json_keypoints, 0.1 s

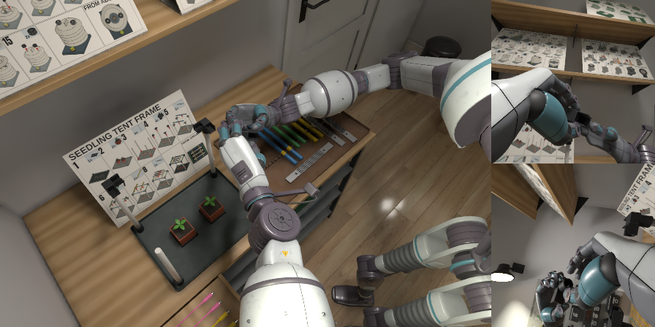R 571 -233 391, 0 88 48, 100 0 0, 28, tips 21 34 153, 34 83 155, 9 82 154. L 569 -170 422, 2 -87 -49, -69 34 -64, 21, tips 21 -37 153, 34 -78 154, 9 -79 154. Base. Camera 532 303 1003, 4 -57 -82, -100 -6 -1
{"right": {"points": [570.6, -338.0, 333.7, 546.6, -232.6, 391.0, 595.0, -232.7, 391.0], "thumb": [21.1, 33.7, 152.9], "index": [33.8, 82.9, 154.6], "middle": [8.9, 82.0, 154.4]}, "left": {"points": [566.8, -66.0, 480.6, 554.8, -163.4, 408.5, 583.6, -177.6, 434.8], "thumb": [21.2, -36.7, 152.5], "index": [34.4, -78.4, 154.1], "middle": [9.5, -78.8, 154.2]}, "base": [0.0, 0.0, 0.000]}

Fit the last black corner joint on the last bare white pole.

{"right": {"points": [572.6, -363.0, 333.2, 554.8, -255.7, 388.2, 596.8, -257.1, 388.4], "thumb": [21.6, 35.7, 152.9], "index": [33.8, 80.1, 154.5], "middle": [8.9, 79.4, 154.4]}, "left": {"points": [570.5, -39.6, 497.0, 565.3, -139.2, 429.0, 584.4, -147.9, 445.4], "thumb": [25.1, -71.4, 138.7], "index": [31.2, -61.4, 148.2], "middle": [8.3, -61.7, 146.3]}, "base": [-0.1, 0.1, 0.000]}
